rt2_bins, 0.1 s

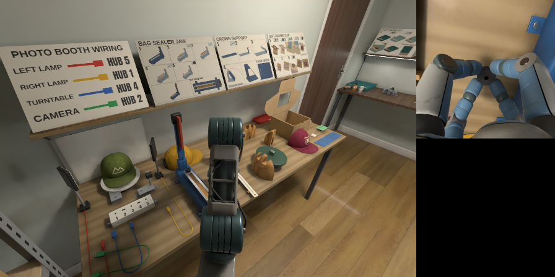R 351 -467 52, 0 2 -100, 80 59 1, 22, tips 0 -20 157, 22 0 157, 0 21 157, -20 0 157. Base. Head -52 33. Camera -5 92 750, 51 -66 -55, -79 -61 0

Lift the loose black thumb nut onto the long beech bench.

0 129 126 121 128 129 118 243 128 128 128 128 128 128 128 128 128 128 128 128 128 128 128 128 128
